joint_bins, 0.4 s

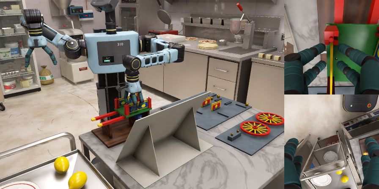R joints 45 132 -20 125 -48 97 104, 263 -395 364, 0 0 -100, 0 100 0, 112, tips 19 -66 131, 19 66 131, -19 66 131, -19 -66 131. L joints 87 19 -89 89 -93 91 -90, 469 22 154, 0 1 -100, -94 -34 -1, 20, tips 19 18 131, 19 -18 131, -19 -18 131, -19 18 131. Torso joints 719. Base. Camera 1523 -227 645, -90 25 -37, 28 96 -2

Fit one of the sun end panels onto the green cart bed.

128 128 128 128 128 128 128 255 128 128 128 128 128 128 128 128 128 128 128 128 140 152 139 149 141 144 178 46 128 128 128 128 128 128 128 128 128 128 128 128 128 128 128 128
